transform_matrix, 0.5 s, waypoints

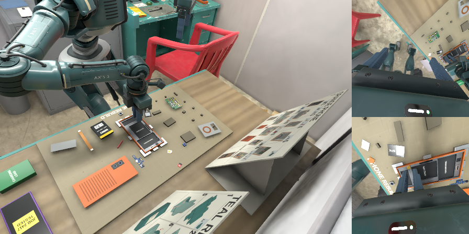R 341 -336 42, 0 0 -100, 79 -61 0, 14. L 414 -47 273, 0 0 -100, 0 -100 0, 110. Base. Camera 543 -834 614, -9 69 -72, 96 25 12
right matrix: 0.608 0.794 -0.001 0.341 0.794 -0.608 0.001 -0.336 0.000 -0.002 -1.000 0.042; gripper: 0.014
left matrix: 1.000 0.001 0.000 0.414 0.001 -1.000 0.000 -0.047 0.000 0.000 -1.000 0.273; gripper: 0.110
base: 0.000 0.000 0.000

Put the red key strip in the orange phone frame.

right matrix: 0.973 0.232 -0.003 0.324 0.232 -0.973 0.003 -0.417 -0.002 -0.003 -1.000 0.046; gripper: 0.043
left matrix: 1.000 0.001 0.000 0.414 0.001 -1.000 0.000 -0.048 0.000 0.000 -1.000 0.273
